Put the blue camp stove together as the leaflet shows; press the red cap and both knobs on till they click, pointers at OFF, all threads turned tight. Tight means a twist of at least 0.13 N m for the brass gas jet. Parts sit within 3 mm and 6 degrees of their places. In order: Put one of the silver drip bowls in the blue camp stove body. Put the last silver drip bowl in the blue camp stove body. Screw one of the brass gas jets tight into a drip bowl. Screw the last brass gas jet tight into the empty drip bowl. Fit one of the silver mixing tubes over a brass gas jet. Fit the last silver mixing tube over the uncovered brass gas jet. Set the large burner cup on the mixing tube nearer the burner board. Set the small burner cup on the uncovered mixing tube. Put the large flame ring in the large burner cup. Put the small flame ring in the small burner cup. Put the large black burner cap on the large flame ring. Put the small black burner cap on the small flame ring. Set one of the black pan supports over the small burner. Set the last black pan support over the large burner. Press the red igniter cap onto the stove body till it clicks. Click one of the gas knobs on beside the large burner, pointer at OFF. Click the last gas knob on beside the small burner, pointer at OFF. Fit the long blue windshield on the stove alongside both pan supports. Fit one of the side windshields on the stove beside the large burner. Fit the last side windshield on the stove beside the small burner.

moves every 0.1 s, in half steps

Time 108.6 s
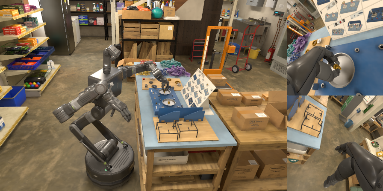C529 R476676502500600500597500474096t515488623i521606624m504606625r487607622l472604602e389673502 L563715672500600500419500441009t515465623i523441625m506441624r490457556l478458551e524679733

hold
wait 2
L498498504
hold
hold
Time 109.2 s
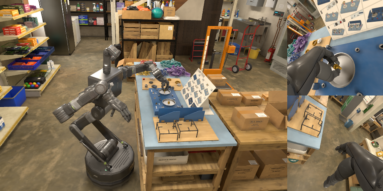C529 R476676502500600500597500474096t515488623i521606624m504606625r487607622l472604602e389673502 L563715672500600500419500441009t515465623i523441625m506441624r490457556l478458551e524679733

hold
L500500500
L500504500
L501506497
L501508497
L500510500
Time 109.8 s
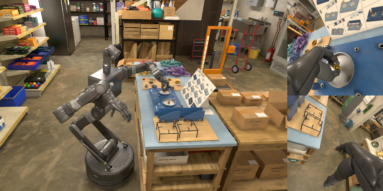C529 R476676502500600500597500474096t515488623i521606624m504606625r487607622l472604602e389673502 L563717672500600500419500441009t515465623i523441625m506441624r490457556l478458551e524679733

L499512503
L499512503
L500510500
L500508500
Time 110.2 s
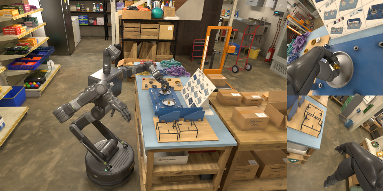C529 R476676502500600500597500474096t515488623i521606624m504606625r487607622l472604602e389673502 L563719672500600500419500441009t515465623i523441625m506441624r490457556l478458551e524680733

L500498500
hold
hold
hold
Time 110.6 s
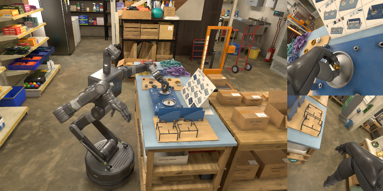C529 R476676502500600500597500474096t515488623i521606624m504606625r487607622l472604602e389673502 L563719672500600500419500441009t515465623i523441625m506441624r490457556l478458551e524680733

hold
hold
L498498501500530500500
L498500501500562500500
L498500504498596501500
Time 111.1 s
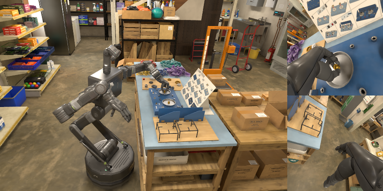C529 R477676502500600500597500474096t515488623i521606624m504606625r487607622l472604602e389673502 L563719672500600500406500465009t515465623i523441625m506441624r490457556l478458551e520680737

L498500504498614501500
L498500504500618500500
L499500503499612498500
L499500503497606499500
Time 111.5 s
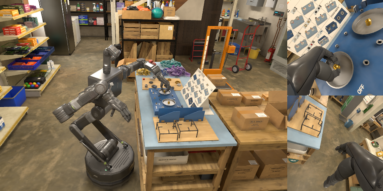C529 R476676502500600500597500474096t515488623i521606624m504606625r487607622l472604602e389673502 L563719672500600501409500541009t515465623i523441625m506441624r490457556l478458551e504679751

L499500503498600501500
L499500503498598501500
L501500502500598500500t499487496i499508497
L501500502498598501500
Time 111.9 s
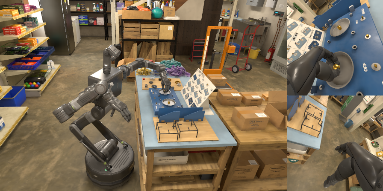C529 R476676502500600500597500474096t515488623i521606624m504606625r487607622l472604602e389673502 L563719673501600501454500589009t515465623i524442625m506441624r490457556l478458551e501679752

L501500502499602503500
L501500502501616502500e565506457
L500500500500626500500
L500500500500630500500t500488496i498506498
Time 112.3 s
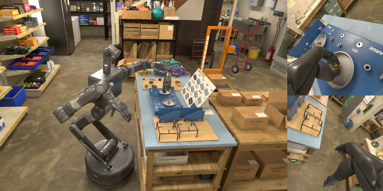C529 R477676502500600500597500474096t515488623i521606624m504606625r487607622l472604602e389673502 L563719673501600500530500595008t515465624i524442625m506441625r490457556l478458551e513680744

L500500500501626502500t500492498i499504499m500505498
L500500500501608502500t500498500i500501500m500501500
L500498500501574502500t500501500i500499500m500499500e544498446
L500498500500514500500i500499500m500498500
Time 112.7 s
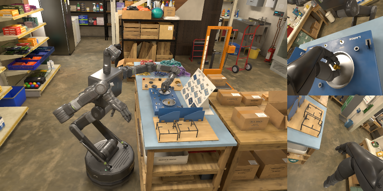C529 R477676502500600500597500474096t515488623i521606624m504606625r487607622l472604602e389673502 L563719672500600500581500559011t515467624i524440625m506441625r490457556l478458551e526682731

L498496501502456499500t500501500i500498500m500497500
L498496504502412499500t500502500i500498500m500497500
L498496504500392500500t500503499i500497499m500497500
L497498502499384498500
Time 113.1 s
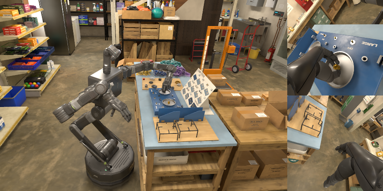C529 R477676502500600500597500474096t515488623i521606624m504606625r487607622l472604602e389673502 L563719673500600501534499594017t515469624i524438625m506437625r490457556l478458551e518681740

L498498501499382498500t500501500
L497498499499386498500m500499500r500501501l500501501
L497498499497390499500t500501501i500499501r500500503l500500503
L499496498497396499500i500498501m500499500r500501504l500501504
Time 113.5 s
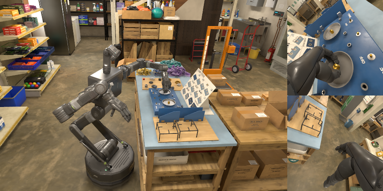C529 R476676502500600500597500474096t515488623i521606624m504606625r487607622l472604602e389673502 L563719673499600501460499592020t514471624i524436625m506436625r490457558l478458553e504679751

L499496498499400498500r500501503
L499498498499402498500r500503504l501503504
L499500498499402498500r500502504l501502503
L501500497499398498500m500499500r500501505l501501504
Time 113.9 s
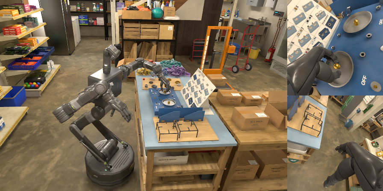C529 R476676502500600500597500474096t515488623i521606624m504606625r487607622l472604602e389673502 L562719673500600500412500547021t514471624i524435625m506435625r490460563l478461557e501678753

L502498496500392500500t501494499i499502500m500501500e558504465
L502498496500390500500t501497500i500503500m500502500
L503496498500402500500t500496500i500505500m500504500r500500501
L502498499502432499500t500498500i500505500
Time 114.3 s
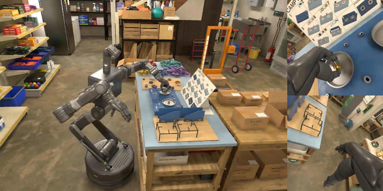C529 R476676502500600500597500474096t515488623i521606624m504606625r487607622l472604602e389673502 L563718672500600499402500481014t515467624i524438625m506438625r490460566l479461559e513679745

L500498500503490501500t500498500m500504500
L498500501503546501500t501497499i499502499m500501500
L498500504501588502500t501491497i499503498m500503498r500500498l500500498
L498500504500606500500t501486495i499506497m500504497r500500497l501500497
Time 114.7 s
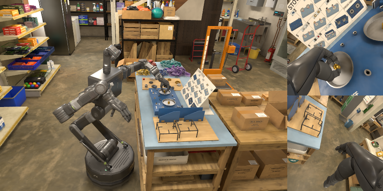C529 R476676502500600500597500474096t515488623i521606624m504606625r487607622l472604602e389673502 L562718672500600501401500514011t516465623i524439625m506439624r490460565l479461558e509679747

L499500503498608501500t500485495i499508497m500506497
L501498502498602501500t500487496r500500497l501499497
L501498502498598501500r500500497
L503498501497598499500t500489496l500500498
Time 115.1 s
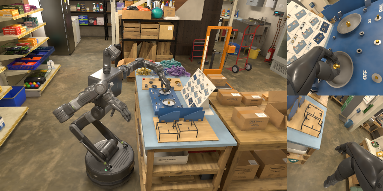C529 R476676502500600500597500474096t515488623i521606624m504606625r487607622l472604602e389673502 L562719673499600501433499574009t516463623i524440625m506439624r490460561l479460555e501678753

L503498501497600499500r500500497l500500498
L502498499499604498500
L502498499500608500500t499488496r500499497l500499498e556506464
L502498499500614500500
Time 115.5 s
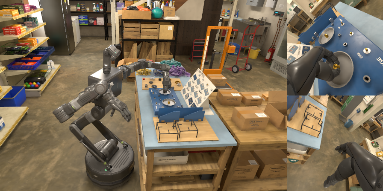C529 R476676503500600500597500474096t515488623i521606624m504606625r487607622l472604602e389672502 L563719673500600501498499600009t516464623i524440625m506439624r490459558l479460553e507680749

L502498499500616500500
L501498497500618500500r500499499l500499499e580506427
L499498498500614500500t500492498i499505499m500504499
L499498498500598500500t500498500i500501500m500501500l500501500
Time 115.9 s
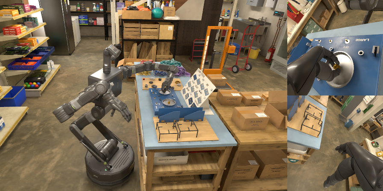C529 R477676502500600500597500474096t515488623i521606624m504606625r487607622l472604602e389672502 L563719673500600500568500573010t516465624i524440625m506440624r490458557l478459552e522681736

L499498498500572500500t500501500i500499500m500499500r500501501l500501501
L497498499500542500500i500498500m500498500
Lt499501499i500497500m500497500
hold
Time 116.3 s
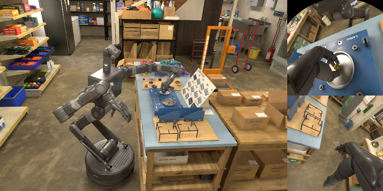C529 R477676502500600500597500474096t515488623i521606624m504606625r487607622l472604602e389672502 L563718673500600499585501553015t516468624i524438625m506437624r490460558l478460553e527681729

Li500499500m500499500
L500498500503498501500
L500498500502480499500
L498498501502454499500
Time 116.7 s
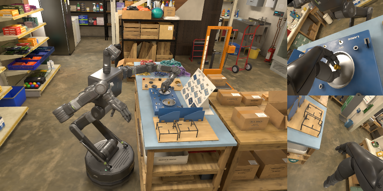C529 R477676502500600500597500474096t515488623i521606624m504606625r487607622l472604602e389672502 L563718672500600500580500560016t515468623i524437625m506437624r490460558l478460553e527681729

L498500504500424500500
L498500504500400500500
L498498504499386498500t501499500
L497496502499382498500t501500500
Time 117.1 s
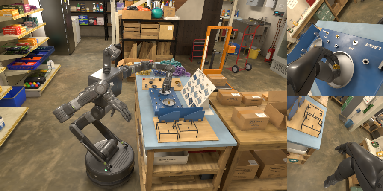C529 R477676502500600500597500474096t515488623i521606624m504606625r487607622l472604602e389672502 L563719673500600501525499597015t515467623i524437625m506437624r490460558l478460553e516681741

L497496502499384498500t500503500i500499500m500499500r500500503l501500502
L497498499497390499500t500504501i500498501r500500504l500500503
L499498498497394499500r500501503l500500503
L499498498499398498500i500499500r500500502
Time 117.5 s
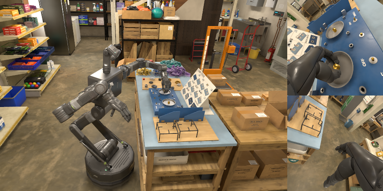C529 R476676502500600500597500474096t515488623i521606624m504606625r487607622l472604602e389672502 L563719673499600501452499588020t515471624i524435626m506436624r490460562l478460556e503679751

L499498498499402498500r500500502l500500502
L499498498499402498500m500499501r500500502
L501498497500400500500t500499500i500501500r500500504l501501503
L501498497500394500500t500497499
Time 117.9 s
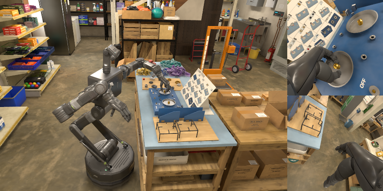C529 R476676502500600500597500474096t515488623i521606624m504606625r487607622l472604602e389672502 L562719673499600500408499539020t515471624i524436625m506435625r490460565l478460558e502678752

L502498496500390500500t500499500i499500500l501501502e568506457
L502498499499396498500t500496500i500505500m501505500
L502496499502414499500i499500500
L500500500503462501500t500496500i500499500m500505500
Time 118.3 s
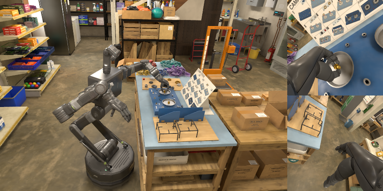C529 R477676502500600500597500474096t515488623i521606624m504606625r487607622l472604602e389672502 L562718672501600499403500477014t516467624i524437625m507438626r490460566l479461560e514680744

L500500500503518501500t500499499i500501499m500501499
L499500503501568502500t500493498i500505499m499504498r500500498l500500498
L498500504501600502500t500490497i499507499m500504498r500500497
L499500505500608500500t500490497i499506499m500505498l501500497
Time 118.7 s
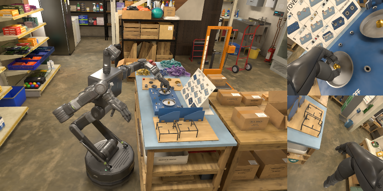C529 R476676502500600500597500474096t515488623i521606624m504606625r487607622l472604602e389672502 L562719672499600501403499524010t516464623i524439625m506439625r490460564l479461558e508679748

L499498503500606500500t500490497i499507498r500500497
L501498502498600501500t500489496i499508497m500506497r500500497l501499497
L503498501498600501500
L501498502497600499500r500500497l500500498
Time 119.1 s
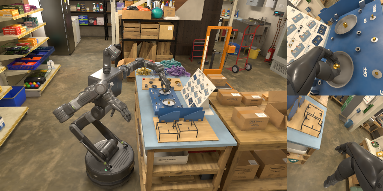C529 R477676502500600500597500474096t515488623i521606624m504606625r487607622l472604602e389672502 L563719673500600501440499580009t516464623i524440625m506440625r491460561l479460555e501678753

L500498500497602499500r500500497l500500498
L500498500498606501500l500500498
L502498499500610500500e563506458
L499498498500614500500t499490496r499499498l500499498
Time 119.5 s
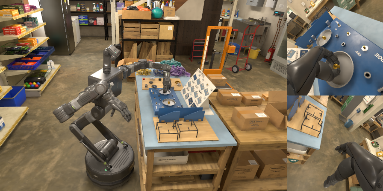C529 R477676502500600500597500474096t515488623i521606624m504606625r487607622l472604602e389672502 L563719673500600500507500600009t516464623i524440625m506440624r491460558l479460553e509680748

L499498498500618500500
L499498498500618500500t499492498i499505499m500504499
L499498498500606500500t500496499i499502499m500502499r500500501l500500501e568502427
L499498498500588500500t501499500i500499500m500499500l500501501
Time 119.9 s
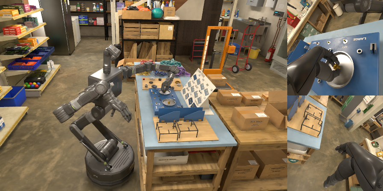C529 R477676502500600500597500474096t515488623i521606624m504606625r487607622l472604602e389672502 L563719673500600500573500568010t515465624i524440625m506440624r490460557l478459552e523681734

L498498501500538500500t501500500i500498500m500498500
L498498501502480499500t500501500i500498500m500497500
L497498502502430499500i500497500
L497498502502400499500t500501499m500498500
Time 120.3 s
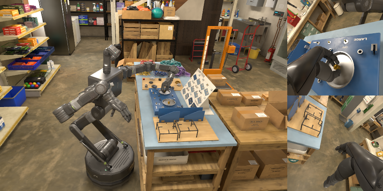C529 R477676502500600500597500474096t515488623i521606624m504606625r487607622l472604602e389672502 L563719673500600500561500579015t515468624i524437625m506437624r490460558l478460552e523681734

L498498504500384500500i500499500m500499500
L498498504500380500500
L497498502499384498500t500501500r500501501l501500501
L497498499499388498500t500502501i500499500r500500502l501500502
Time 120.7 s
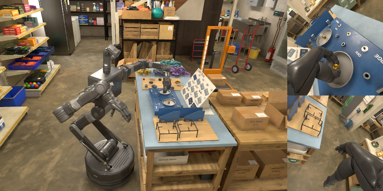C529 R476676502500600500597500474096t515488623i521606624m504606625r487607622l472604602e389672502 L563719673499600501486499599016t516468623i524437625m506436625r490460559l479460553e509680748

L499498498499392498500r500500502
L499498498499398498500r500500502l500500502
L499498498499402498500
L499498498499402498500
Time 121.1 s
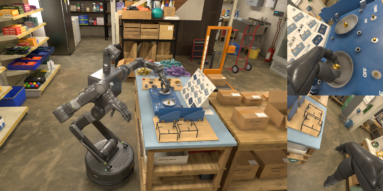C529 R476676502500600500597500474096t515488623i521606624m504606625r487607622l472604602e389672502 L562719673499600501426499567019t516470624i524436625m506436625r490460561l479460555e501678753

L501498497499402498500t499501501i500499501m500500501r500500505l500501504
L501498497499396498500t499499500
L501498497500390500500t500494499i499502500m500502500r500499503e568504454
L502498499500396500500t501488497i499506499m500506498r500499498l501499498
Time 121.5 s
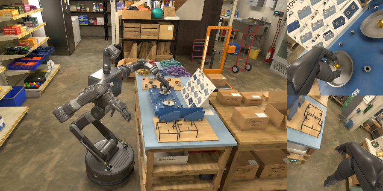C529 R476676502500600500597500474096t515488623i521606624m504606625r487607622l472604602e389672502 L562719672499600499400499503016t515467624i523436625m506437625r490460565l478461559e507679749

L503496498502412499500t501484495i499508498m500508497r500500497
L502500499502442499500r500500497
Lt502486496i499507498m500506498r500500497l500500498
Lr500500497l500500498
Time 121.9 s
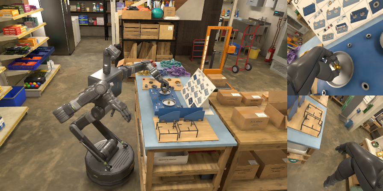C529 R476676502500600500597500474096t515488623i521606624m504606625r487607622l472604602e389673502 L562719672501600500405501470010t514464623i523439625m507439624r490460561l479460555e517680741

L501500502501498502500t503486495l500500498
Lr500500497l500499498
hold
L501500502501508502500t503486495r500499498l500499498
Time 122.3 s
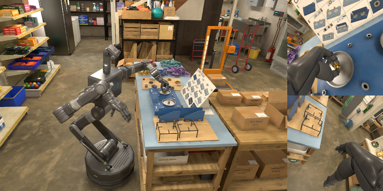C529 R476676502500600500597500474096t515488623i521606624m504606625r487607622l472604602e389673502 L562719672500600500405500469010t515464623i523439625m507439625r490460558l479459553e517680741

L501500502500532500500
L501500502500562500500
L501500502498590501500r499499499l500499499
L501500502498606501500
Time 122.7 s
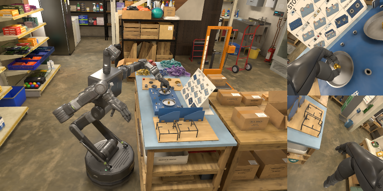C529 R476676502500600500597500474096t515488623i521606624m504606625r487607622l472604602e389673502 L562719673499600500401499515010t516464623i523438625m507440624r490459557l478458552e509679747

L501500502500606500500
L500500500499602498500m499505498r500499499
L500500500500600500500
L500500500498598501500
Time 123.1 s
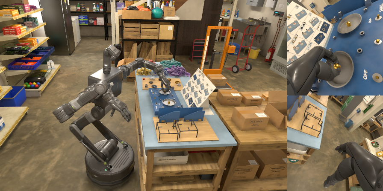C529 R476676503500600500597500474096t515488623i521606624m504606625r487607622l472604602e389673502 L563719673500600501433499575010t516464623i523438625m506440624r490458556l478458551e500678753

L500500500500600500500
L499500498500604500500
L499500498500608500500e557506463
L499500498498614501500
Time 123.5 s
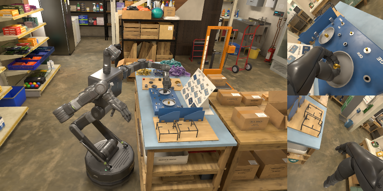C529 R477676503500600500597500474096t515488623i521606624m504606625r487607622l472604602e389673502 L563719673500600500497500600009t516463623i523438625m505440624r490458556l478458551e507680749

L499498498500618500500
L499500498500618500500e577504430
L496498498500614500500t500491498i499505499m500503499
L496498498501598502500t500498500i500501500m500501500
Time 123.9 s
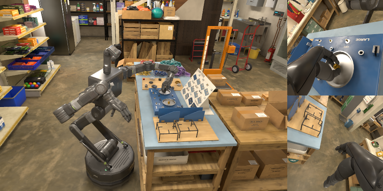C529 R477676502500600500597500474096t515488623i521606624m504606625r487607622l472604602e390673502 L563719673500600499568501573010t516465624i523439625m505441624r490458556l478458551e522680736

L497498499503566501500t500501500i500499500m500499500
L497500502503508501500i500498500m500497500
L495498503502454499500t500501499i500497500m500497500
L495498503502414499500i500497500m500497500
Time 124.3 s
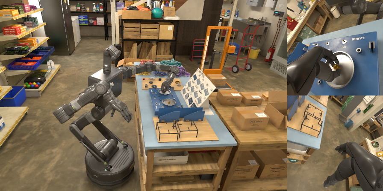C529 R477676502500600500597500474096t515488623i521606624m504606625r487607622l472604602e390673502 L563719673500600500567500574015t516467624i523436625m505438624r490458556l478458551e524681733

L498498504502392499500i500499500
L498498504500382500500
L497498502499382498500
L497498499499388498500t500502500r500501502l500501501
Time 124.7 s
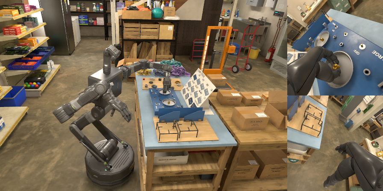C529 R476676502500600500597500474096t515488623i521606624m504606625r487607622l472604602e390673502 L563719673500600501496499600016t517467623i523436625m505437624r490458556l478458551e510680746

L499496498499390498500
L499498498499394498500
L499498498499398498500r500500501l500500501
L499498498499402498500r500500501l501500501
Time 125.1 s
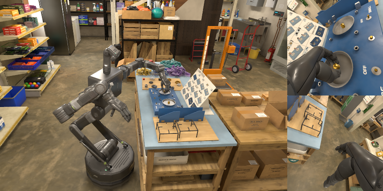C529 R476676502500600500597500474096t515488623i521606624m504606625r487607622l472604602e390673502 L562719673500600501432499573018t516469623i523436625m505436624r490459558l478459553e501679753

L499498498499402498500t499501501m501499501r500501503l501501504
L500498500500398500500t499503501m501498501r500501508l501502507
L501498497500392500500t499498500i500502500m501501500r500501506l501502505e557500466
L503498498500392500500t500492498i500504499m500504498r500500501l500500501
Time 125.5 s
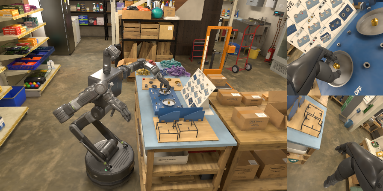C529 R476676502500600500597500474096t515488623i521606624m504606625r487607622l472604602e389673502 L562719673499600500401499512018t515469624i524436625m506436625r490460565l479461559e505679750

L503496498501402497500t501486496i499507498m500507497r500500497l501500497
L502500499502432499500t501487496i499507498
L500500500503490501500t501488496i499507498m500505498r500500497l501499498
L499500503501546502500m500505499r500500497l500500498
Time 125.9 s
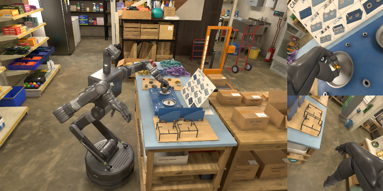C529 R477676502500600500597500474096t515488623i521606624m504606625r487607622l472604602e389673502 L562719672500600500402500483010t514465623i523439625m506440623r490460561l479460555e515680743

L499500503501586502500t503489497l500500498
L499500503500604500500t502493498i499504499m500502500r500499497l500500498
L499500503500608500500t502492498i499505499m500503499l500499498
L499500503498604501500t501490497i499507498m500504498r500499498l500499498
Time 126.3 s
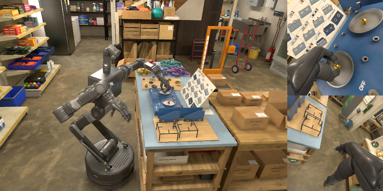C529 R476676503500600500597500474096t515488623i521606624m504606625r487607622l472604602e389672502 L562719673500600501412500548010t516464623i523437625m506439624r490459558l479460553e503679752

L500500500498600501500t501489497m499505498r500499498
L500500500498598501500i499509497l500499499
L500500500498600501500r499499499l500499499
L500500500498604501500r499499499
